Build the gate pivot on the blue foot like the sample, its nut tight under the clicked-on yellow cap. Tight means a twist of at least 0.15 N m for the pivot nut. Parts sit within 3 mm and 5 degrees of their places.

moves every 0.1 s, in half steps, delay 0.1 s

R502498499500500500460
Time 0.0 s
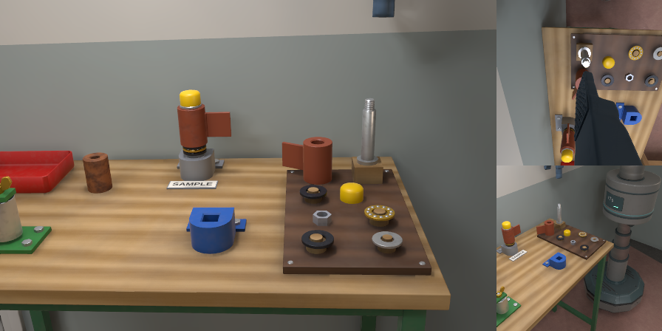C523 R551532470500600500466500406090e621414433

R497510492500506500460
R490530484500514500460
R481558477500522500500
R473580472501528502462
R475592474501530502500
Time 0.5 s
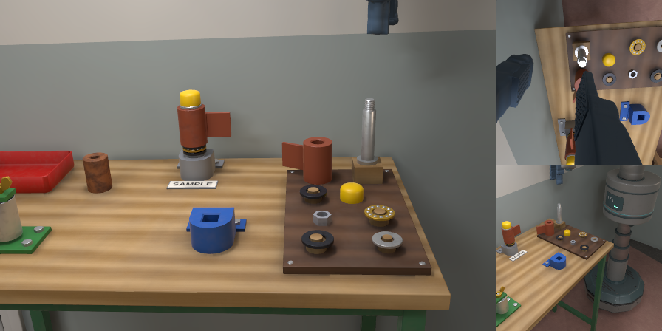C523 R548541467501600500456500410044e617417434

R481590478501524502500
R491576485500514500500
R497554492498506501500
R501530497499502503500
hold
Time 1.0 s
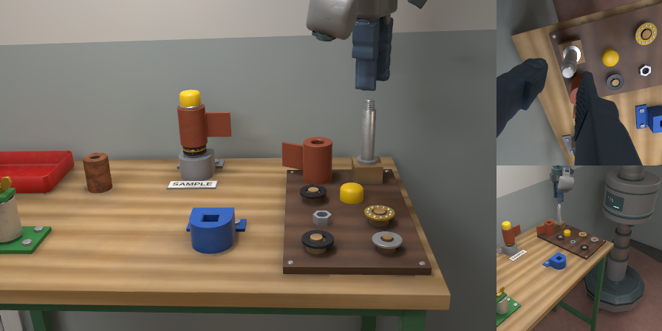C523 R544560463500600500443500418036e604426437

R502500499
hold
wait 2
R502496499
R503494498
hold
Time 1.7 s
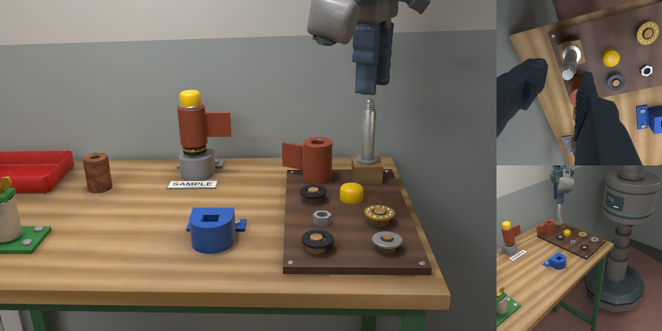C523 R544561463500600500443500418036e604426437

hold
hold
R503518500
R504540502
R504562502
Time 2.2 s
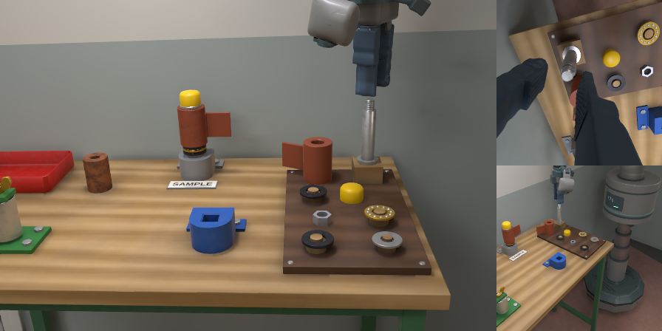C523 R545563463500600500443500418036e603427437

R503566500
R502558499
R502540499
R502520499
R504504499500500500464
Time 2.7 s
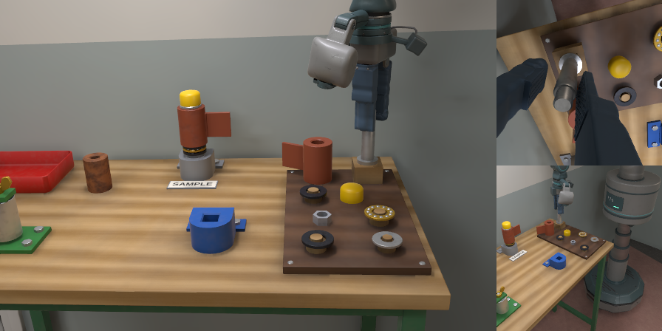C523 R545577463500600500443500418036e596435441

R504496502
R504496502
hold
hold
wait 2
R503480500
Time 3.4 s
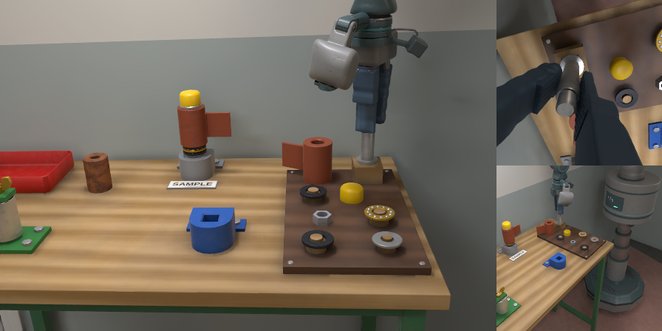C523 R545578464500600500443500418021e595435442

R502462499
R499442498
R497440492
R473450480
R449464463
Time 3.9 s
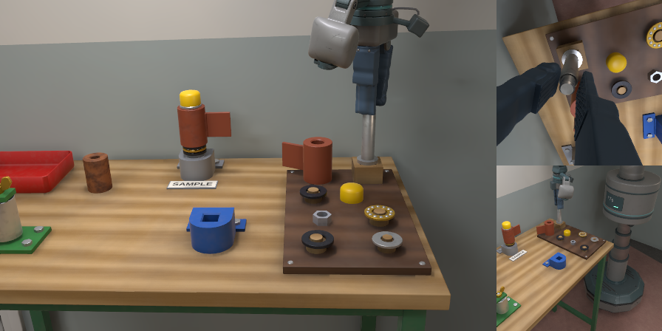C523 R545568464500600500443500418022e600430439

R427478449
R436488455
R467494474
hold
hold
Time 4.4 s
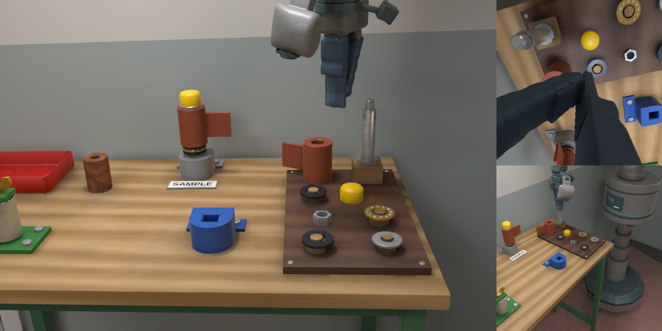C523 R531563454501600500443501418000e596432433

R518490512500506500536
R535482525500514500500
R553478536500520500500
R561480539500522500500
R548492533500518500500
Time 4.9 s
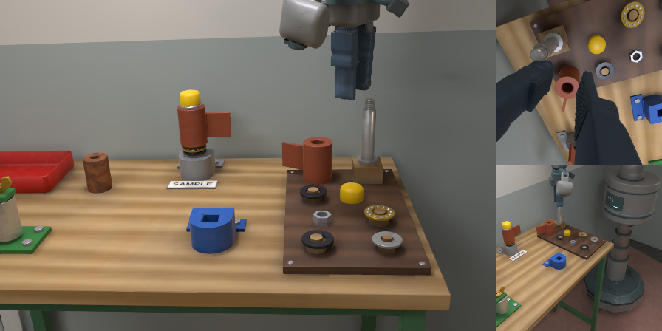C523 R537561459500600500436500423036e600428435

R529506520500512500500
R513508507
hold
hold
R504516501
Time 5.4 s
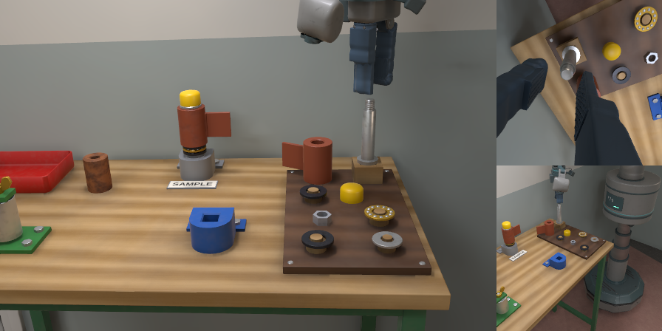C523 R544561463500600500429500429036e603427438

R506538503
R504560504
R501566501
R503560500
R503542497
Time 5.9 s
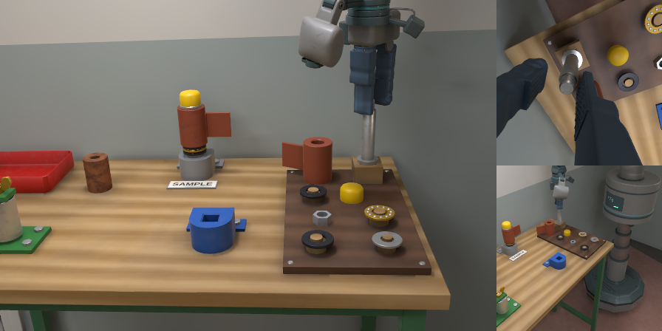C523 R544572464501600500429500429036e598432440

R504520499
R503504500501500501464
R504498501
R504498501
hold
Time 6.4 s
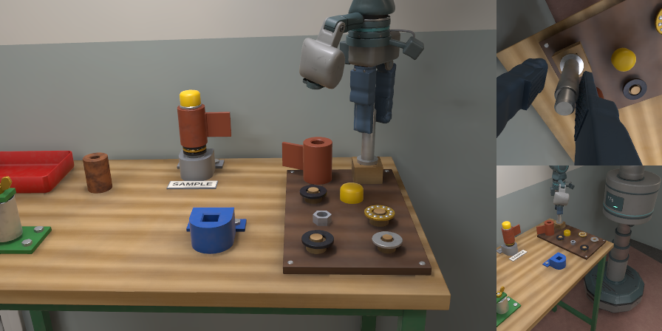C523 R545578464500600500429500429036e595435442

hold
hold
hold
R503480500
R503462500
R499442499
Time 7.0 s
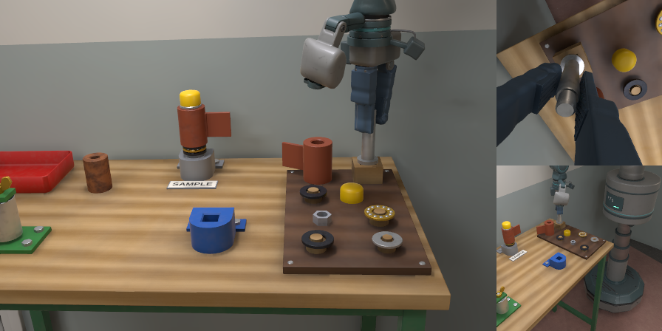C523 R545577464500600500429500429021e596435442

R494436494
R472440480
R449456463
R426472447
R416480440
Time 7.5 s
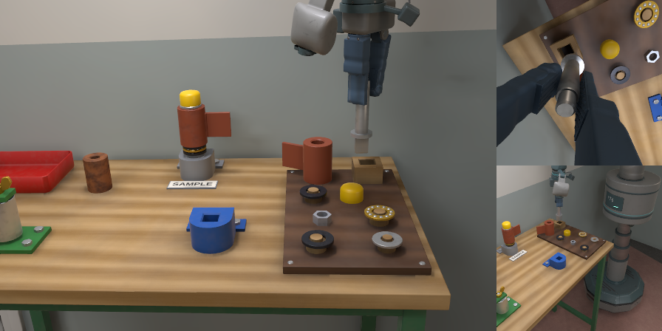C523 R540564461500600500429500429021e600430437

R412482438
R412484438
R412486438
R412490438
R412492438
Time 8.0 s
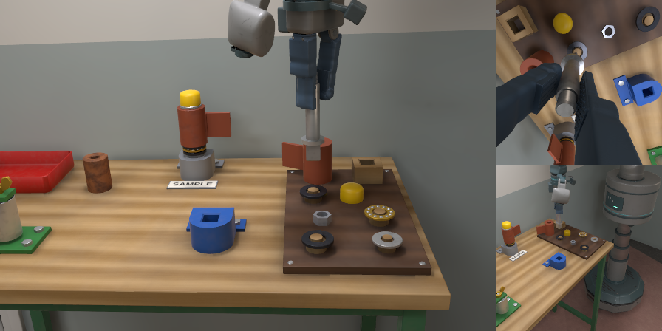C523 R517561445501600500429501429021e589437428

R412494438
R412496438
R412500441
R415504444500500503500
R422508448
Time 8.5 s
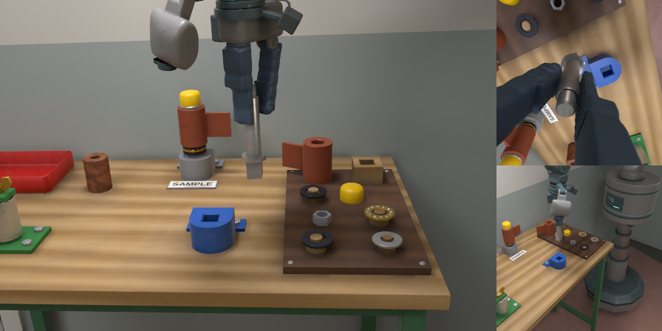C523 R494561429501600500429501429021e577451420

R445516459
R466522475
R487520490
R497516500
R503510503
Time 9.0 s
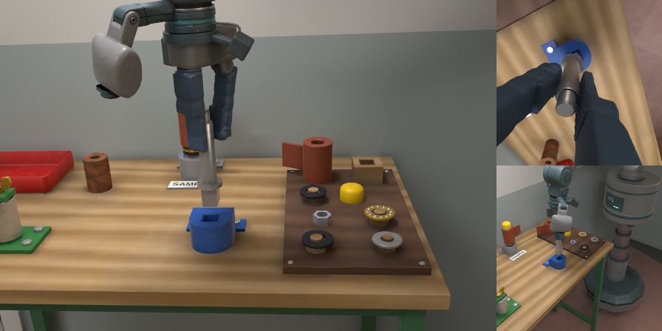C523 R480566420500600501429500429021e569465416

R504506501
R504500501
hold
hold
hold
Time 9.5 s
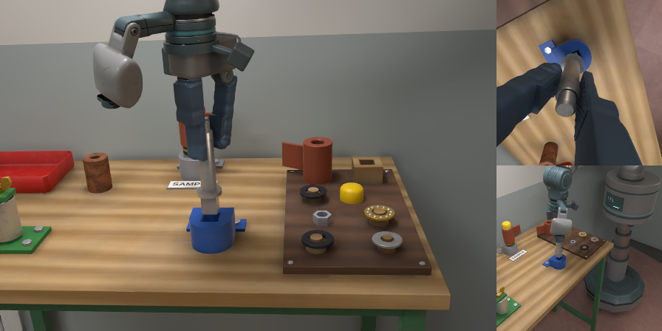C523 R480569420500600500429500429021e569467416

hold
hold
R506492503
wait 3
R501494499
R501494496
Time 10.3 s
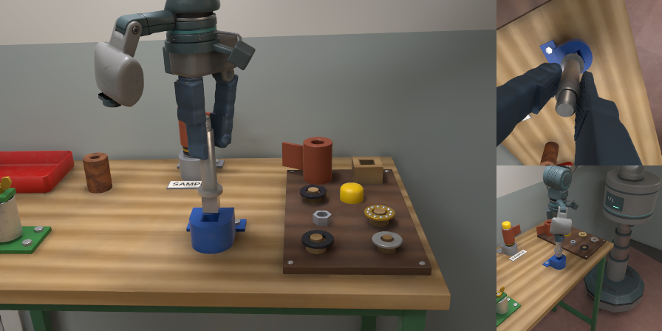C523 R480569420500600500429500429021e569466416

R503500497
R503504500
R504506501
R504502501
R504502501
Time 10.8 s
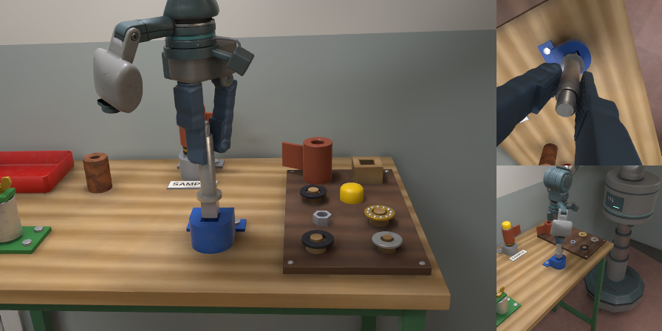C523 R480571420500600500429500429021e568468416

R503504500
R503512500
R504518501
R506522503
R504518501
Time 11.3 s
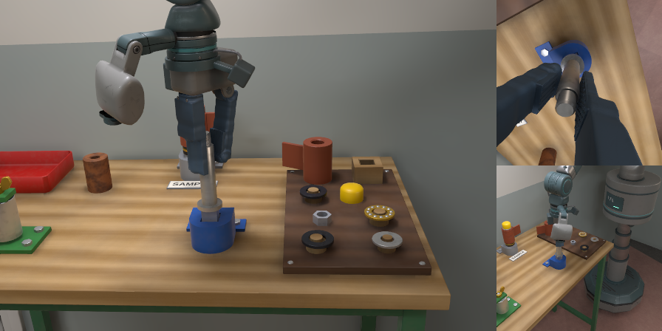C523 R480575420499600500429500429021e568469416

R503512503
R504510501501500501515
R503504500
R501498499
R501498499501500499500
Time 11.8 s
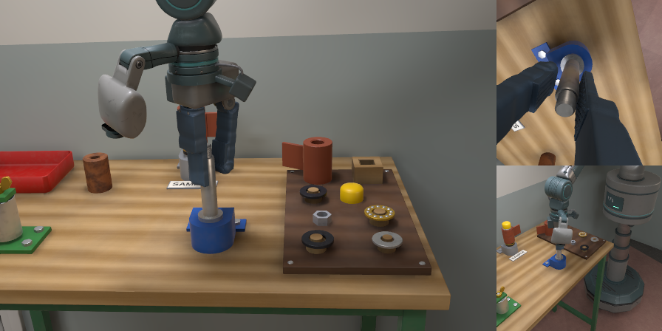C523 R480578420499600501429500429034e567471416

hold
hold
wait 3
R501478501
R501458501
R504432501
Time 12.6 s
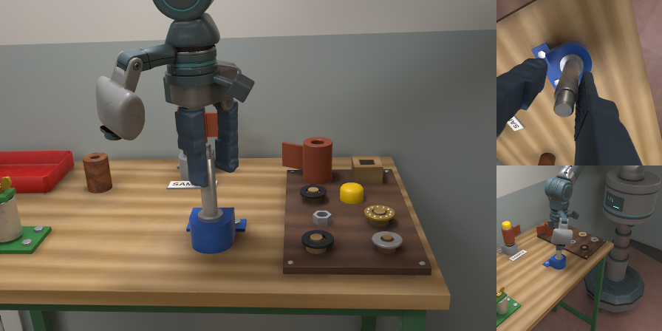C523 R480578419500600501429501429036e567472415

R508420500
R523426494499502501500
R542454486496506501520
R568490477494510503500
R586520471494512506500
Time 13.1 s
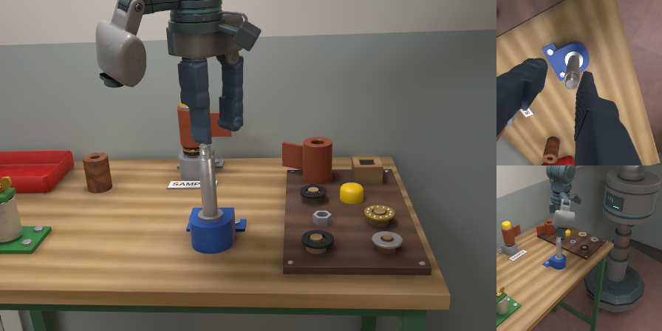C523 R484562418499600500428499431036e572459415

R593544469495514506500
R588558468493512505500
R580570472495512503500
R571576477495510504500
R559578481498508503500
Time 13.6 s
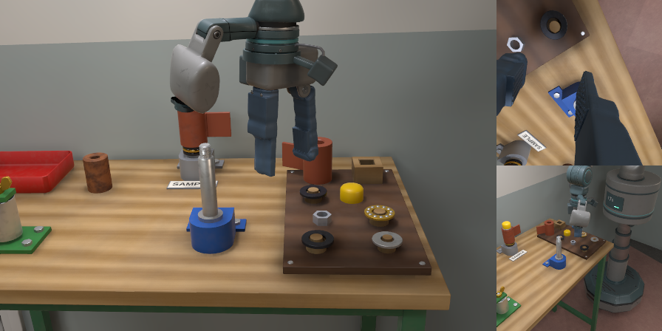C523 R504574410493600496421492439056e580446412

R545576488498506503500
R527564492
R514546497
R506522499
hold
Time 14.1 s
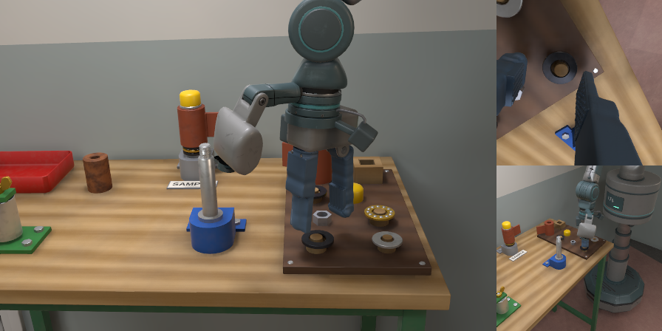C523 R514592407491599494419489443056e577451411

hold
R503510499
R501522498
R501528498
R500520500
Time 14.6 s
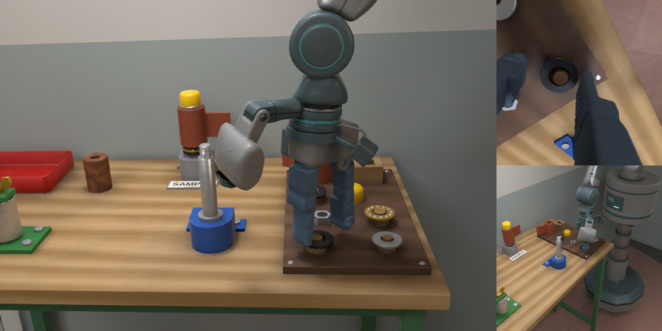C523 R514596407491599494419490443056e575453411

R504512501
R506502502500502500460
R505496503500502500460
R505496503500500500460
R505498503500500500460
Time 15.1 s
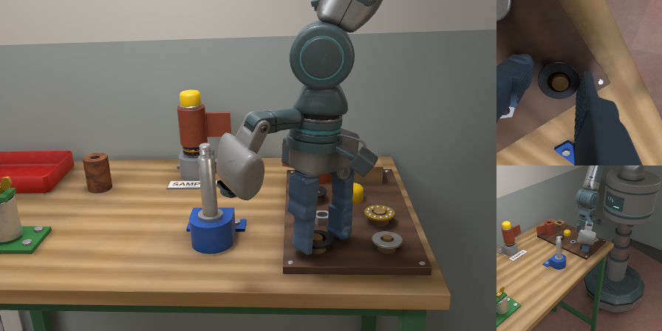C523 R514598407491599494418490443043e574455411

R503498502500500500490
R503498502500500500490
R502498501500500500490
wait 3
R502482501
R502462501
R490434505499496502500
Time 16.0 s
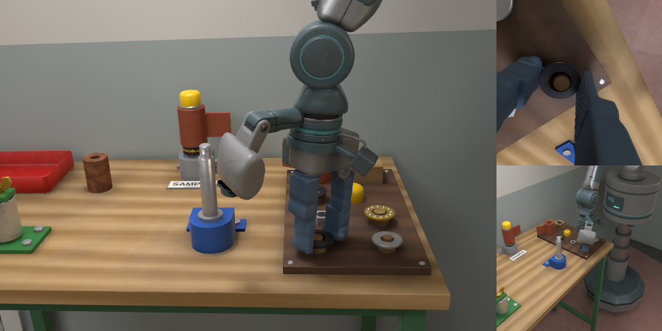C523 R514598407492599494418490443042e574455411

R477416509500494500500
R460408514500490500500
R447410517500488500500
R436416521500486500500
R429422524500486500500
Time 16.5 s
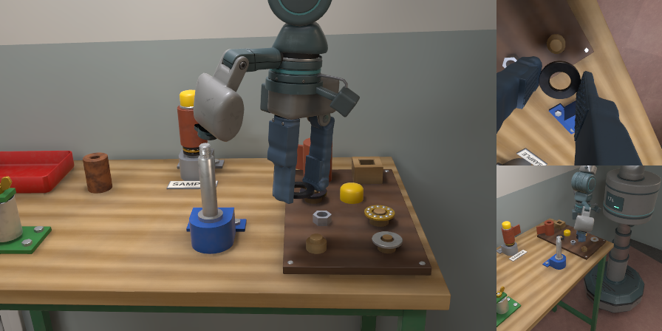C523 R507578409491599494422489438042e580446412

R423430526500484500500
R421438526500484500500
R421452526499482501500
R427472525499484501500
R448500518499488501500
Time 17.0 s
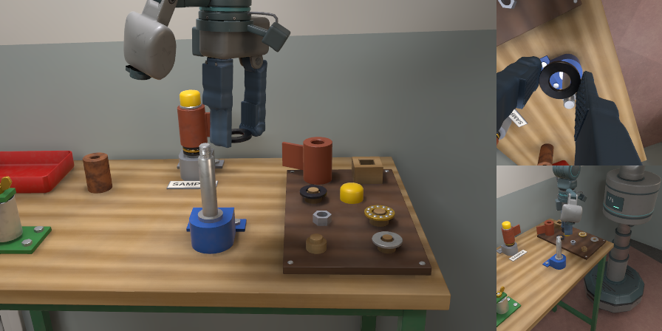C523 R486562415493600493432490428042e575453416

R471522510
R491528502
R501524501
R504518502
R504516502
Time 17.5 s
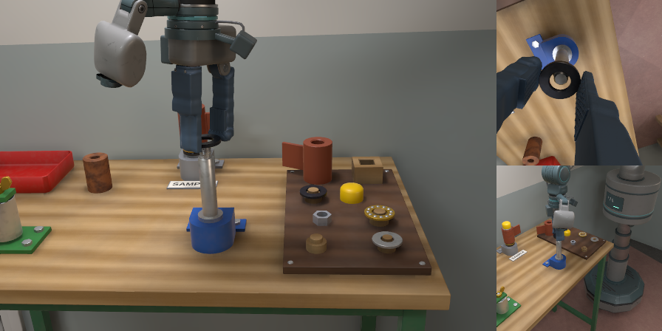C523 R478566418493599492436489424042e570463417

hold
R503500500
hold
hold
R501502501
R501506501
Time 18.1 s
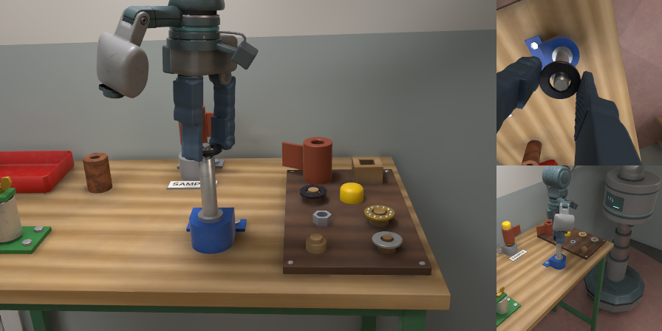C523 R479568418493599492436489424042e570464417

R503508500
R503506500
R503506500
R503508500
R504512502
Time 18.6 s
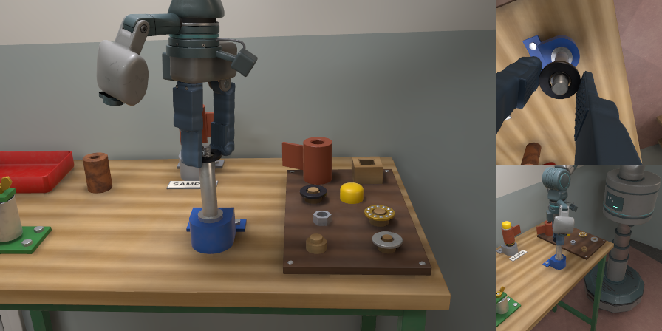C523 R478571417493599492436489424042e569466417

R504520502
R504534502
R503546500
R503554500
R504556502
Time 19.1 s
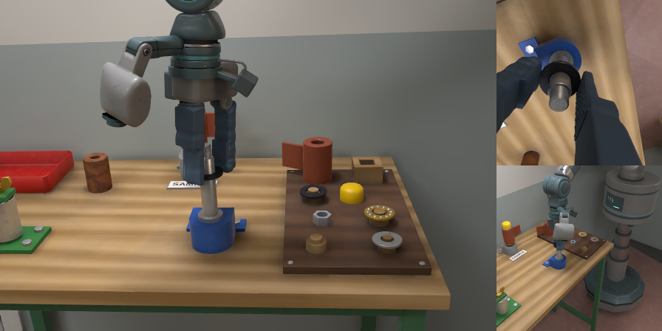C523 R478578417493599492436489424042e567470418

R504550502
R504540502
R503526500
R501516501501498501514
R501506499
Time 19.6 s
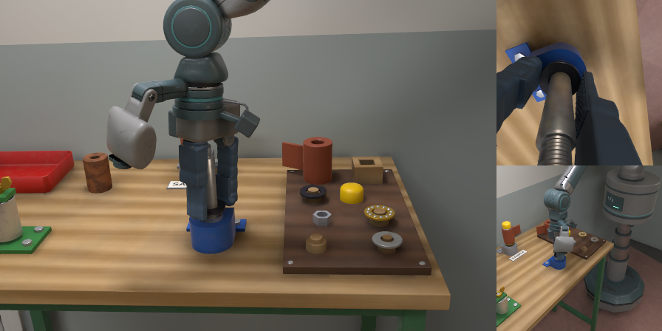C523 R478591417493599492436489424042e565478418

R500500497500500500500
hold
hold
hold
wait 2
R504480502
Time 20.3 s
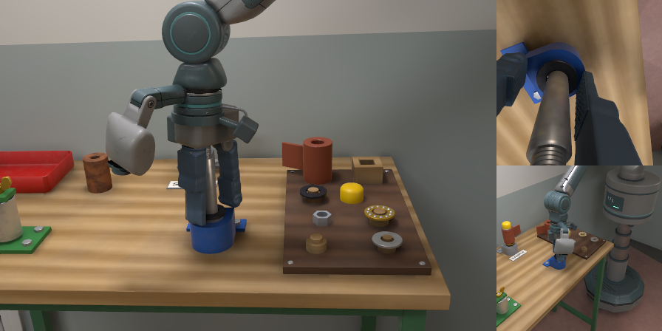C523 R478592417493599492436490424056e565479417

R504460502
R503430500
R503410500
R504394502
R511392501
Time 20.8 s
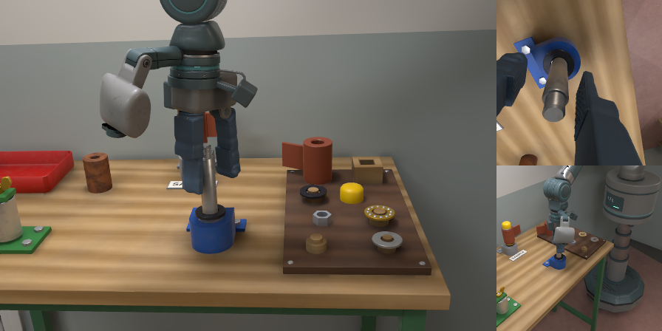C523 R478577417493599492436489424056e567471417

R532402503500496500500
R556420503500490500500
R583454507500486500500
R600486508499484498500
R609516508500484497500
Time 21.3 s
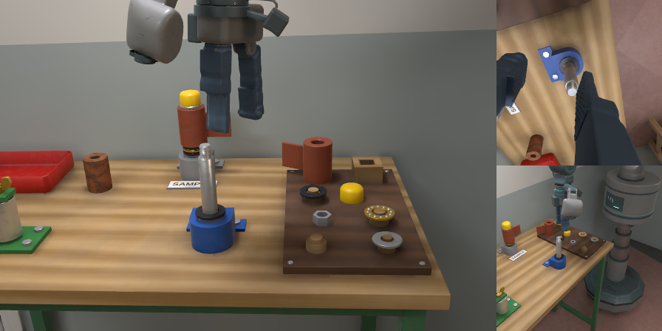C523 R490559418493599492442489419056e577450417

R605532507500484497500
R601544508499486498500
R598550507500486500500
R597554508500486500500
R594556505501486497500
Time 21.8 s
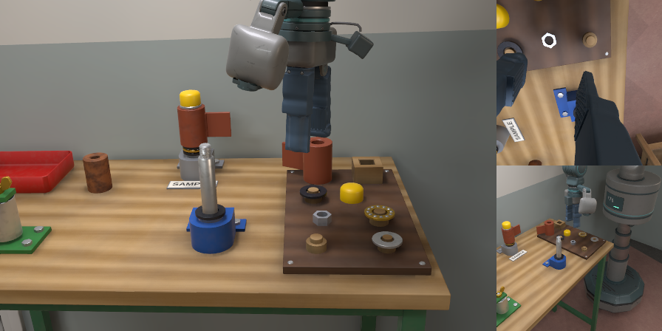C523 R516569420494599491453489412056e587438419

R591560507501486497500
R587564506500486500500
R579564506500488500500
R568560504500490500500
R545550502
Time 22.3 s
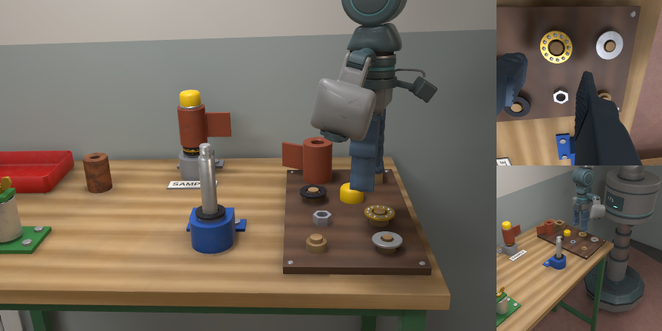C523 R537586421496599490464489407056e587438421

R527538502
R512518502500498500500
hold
R503498501
hold
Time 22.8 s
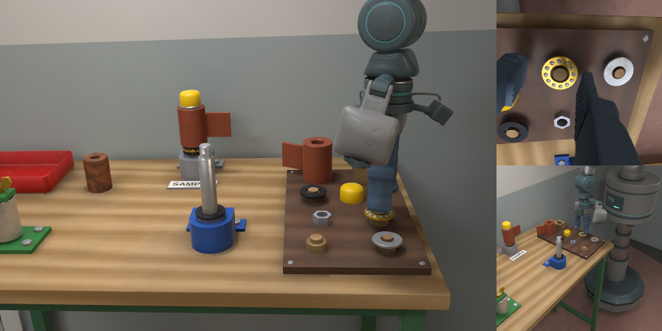C523 R542593421496599490466489406056e584442423

hold
hold
R502498499
R499498498
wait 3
R502510499
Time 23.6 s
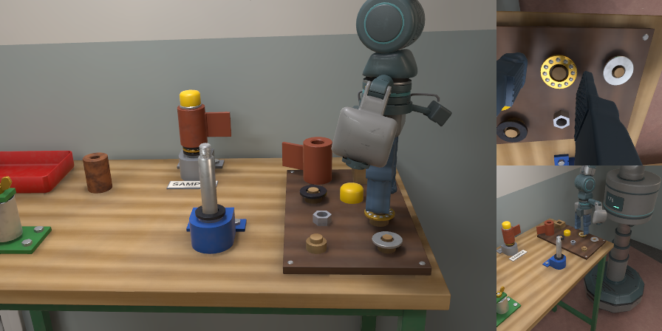C523 R541593421496599490466489407056e584442422

R501520497
R501526497
R500520500
R503512501500500500500
R503502503500500500460
